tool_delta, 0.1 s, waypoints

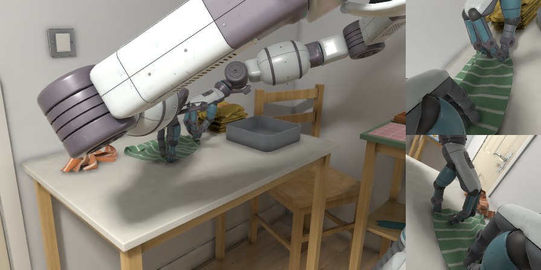R -21 390 1246, -20 98 -8, -91 -21 -35, 0, tips 21 51 151, 31 64 155, 5 62 153. L -107 418 1108, -1 100 4, 30 4 -95, 30, tips 22 -34 152, 30 -84 154, 6 -85 154. Camera 439, 0 30 95, 100 0 0

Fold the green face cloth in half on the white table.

R500500500500500500501t500498500i500501500m500502501 L500503504501500500493t500495499i500504499m500502499
